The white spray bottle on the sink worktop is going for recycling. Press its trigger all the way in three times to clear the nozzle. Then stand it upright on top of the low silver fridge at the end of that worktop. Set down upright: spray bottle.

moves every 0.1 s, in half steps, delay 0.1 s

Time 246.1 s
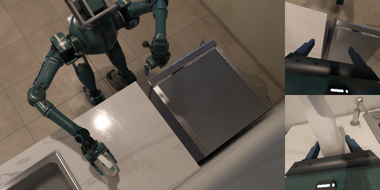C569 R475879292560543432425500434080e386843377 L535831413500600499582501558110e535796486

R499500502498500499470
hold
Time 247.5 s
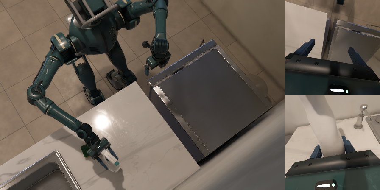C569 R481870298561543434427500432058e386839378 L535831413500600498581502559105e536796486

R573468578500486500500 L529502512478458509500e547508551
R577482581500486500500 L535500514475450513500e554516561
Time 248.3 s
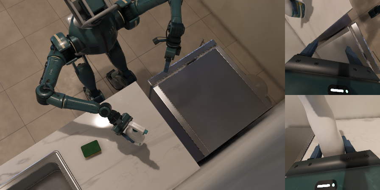C569 R515866334574543448443500418058e402834377 L551831418489589456511546588090e557806514

R573500583500486497500 L539498512476452535500e530540556
R573498583501486498500 L539496512478454539500e534548551
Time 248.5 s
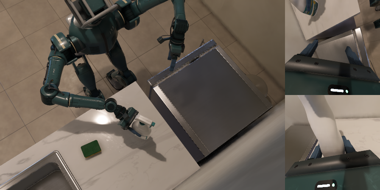C569 R522866340576542451446500416058e404834376 L554831419487584448495552585090e559808517

R574498581500486500500 L540498510480458540500
R574500581500486500500 L538498509479460541500
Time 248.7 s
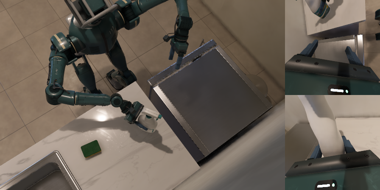C569 R530866349579543455450500413058e411834377 L559831420485578439473556578090e562813523

R573500583498486499500 L540500507479460544500
R571498582498486499500 L540500503481462545500
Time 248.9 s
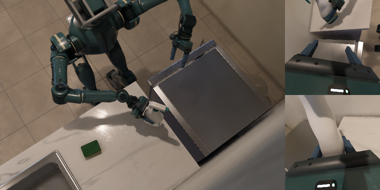C569 R538867358581543459455501411058e418834378 L563831421482570430453556568090e565818528

R573498583500486500500 L540500497481466548500
R572500580500486500500e571496526 L539502492481468551500
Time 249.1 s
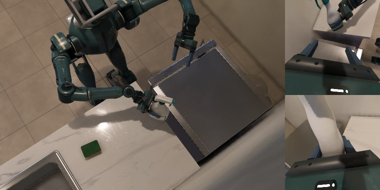C569 R546867366583543464460500409058e425834379 L567831421481561423435551556090e567822532

R571498579498486499500e568496529 L533504480482472554500e509528512
R566496575500488497500e565500530 L521504469482474554500
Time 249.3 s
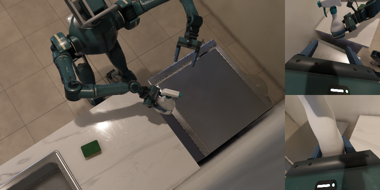C569 R557868377585543469466500406058e436834384 L573831419478549415417536542090e569828535

R556498565501492498500 L509504462483476552500
R549498555 L499504462484480551500
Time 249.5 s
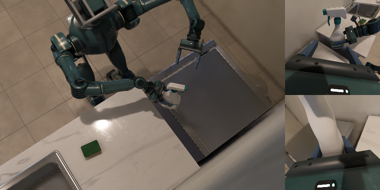C569 R562868383586542471468500405058e440834385 L574831415477541412410525535090e569829535

R535498539 L494502468486486542500
R524496528498500499500 L493500477490490530500
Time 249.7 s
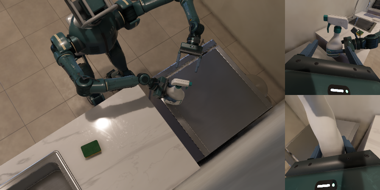C569 R568868389586543472469500405058e448834390 L574832411477530408404506527090e570832533

R510496513 L494498488495494516500
hold
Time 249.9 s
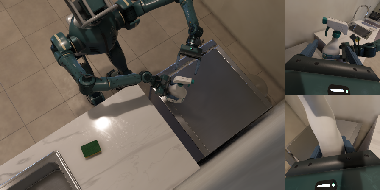C569 R569868391586543472469500405058e449834390 L573832409477527406403501524090e571832533

R497496500
hold
hold
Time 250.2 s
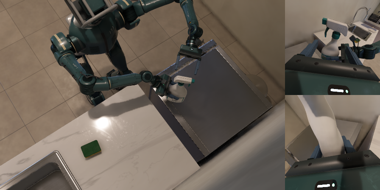C569 R569868391586542472469500405058e449835391 L573832409477526406403500524090e571832533

hold
L499498502
R497494500
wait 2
